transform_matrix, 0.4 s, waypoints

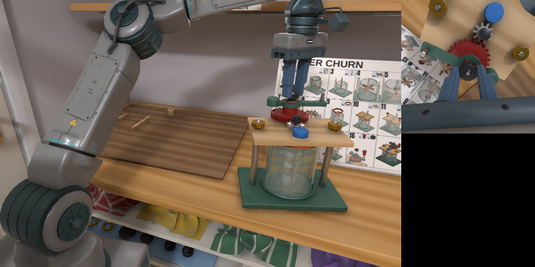R 353 -425 227, 0 0 -100, -65 76 0, 25. Base. Camera -259 -333 390, 89 17 -42, 19 -98 0
matrix: -0.762 -0.648 -0.004 0.353 -0.648 0.762 0.000 -0.425 0.003 0.002 -1.000 0.227; gripper: 0.025
base: 0.000 0.000 0.000

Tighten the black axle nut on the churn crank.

matrix: -0.541 -0.841 -0.003 0.352 -0.841 0.541 -0.002 -0.425 0.003 0.002 -1.000 0.228; gripper: 0.040
